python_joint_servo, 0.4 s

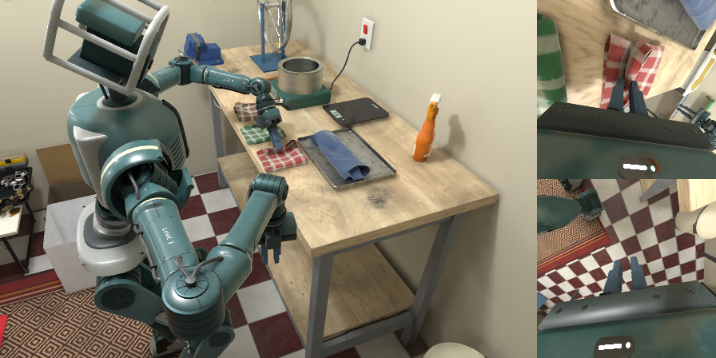R joints 121 87 -122 140 -90 88 -28, 283 -315 923, 0 0 -100, 98 -18 0, 16. L joints 75 55 -82 100 -71 59 -143, 480 151 909, 7 -62 -78, 0 -79 62, 11. Torso joints 360. Base. Camera 68 -913 1647, 26 75 -61, 94 -34 -1
right.servo_j([2.106, 1.525, -2.132, 2.435, -1.575, 1.536, -0.487])
right.gripper.move(0.016)
left.servo_j([1.315, 0.968, -1.432, 1.743, -1.244, 1.031, -2.492])
left.gripper.move(0.011)
torso.move(0.360)
base.move(0.000, 0.000, 0.000)

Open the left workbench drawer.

left.servo_j([1.315, 0.973, -1.429, 1.742, -1.240, 1.035, -2.497])
left.gripper.move(0.016)
